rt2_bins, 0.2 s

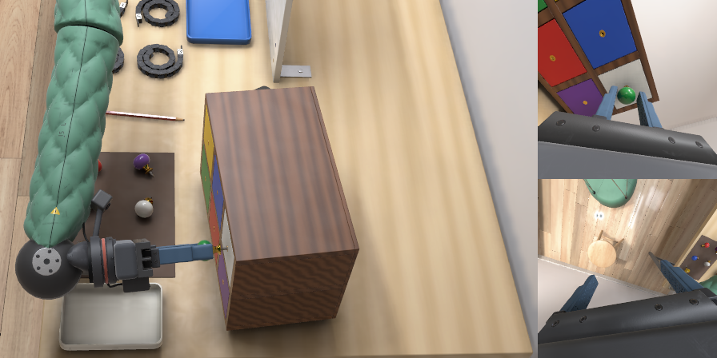R 541 48 400, 0 0 -100, 0 100 0, 110. L 985 460 166, 46 89 0, 51 -27 82, 36. Camera 1497 42 1222, -42 43 -80, 61 79 10

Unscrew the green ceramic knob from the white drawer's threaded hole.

0 128 128 128 128 128 128 0 127 129 128 129 129 127 196
